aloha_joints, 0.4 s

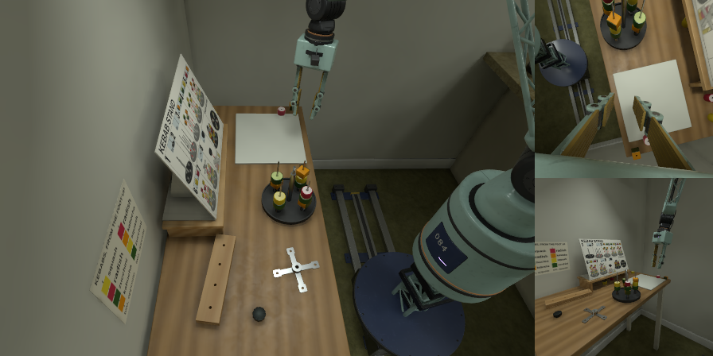R joints 59 34 113 15 38 -128, 422 -542 175, 10 15 -98, 84 -55 0, 48. Torso joints 158. Base. Camera 821 286 874, -20 -61 -77, -96 26 5
[1.026, 0.594, 1.975, 0.261, 0.671, -2.226, 0.27, 0.158, 0.000, 0.000, 0.000]

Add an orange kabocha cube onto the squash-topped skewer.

[1.081, 0.679, 1.829, 0.120, 0.697, -2.335, 0.27, 0.158, 0.000, 0.000, 0.000]
